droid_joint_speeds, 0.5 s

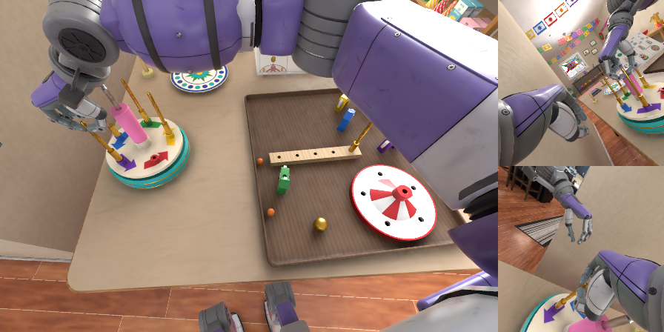R joints 119 7 -89 85 75 -49 15, 518 192 904, 6 8 -100, 39 92 10, 0, tips 18 34 106, 19 53 108, 7 44 64, -10 42 57. L joints 96 94 -80 108 149 -16 -67, 518 362 909, 43 -24 -87, -76 42 -50, 10, tips 15 -34 125, 21 -60 126, 4 -59 125, -12 -60 122. Torso joints 342. Base. Head -18 59. Camera 174 -21 1205, 48 -16 -86, -31 -95 0

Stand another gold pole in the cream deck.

[0.00, 0.00, 0.00, 0.00, 0.00, 0.00, 0.00, 1.00, -0.001, -0.007, 0.004, -0.001, 0.009, 0.005, 0.000, 0.000, 0.000, 0.000, 0.000, 0.000, 0.00, 0.00, 0.00, 0.00, 0.00, 0.00, 0.00, 0.89, 0.000, 0.000, 0.000, 0.000, 0.000, 0.000, 0.000, 0.000, 0.000, 0.000, 0.000, 0.000, 0.000, 0.000, 0.000, 0.000, 0.00, 0.00]
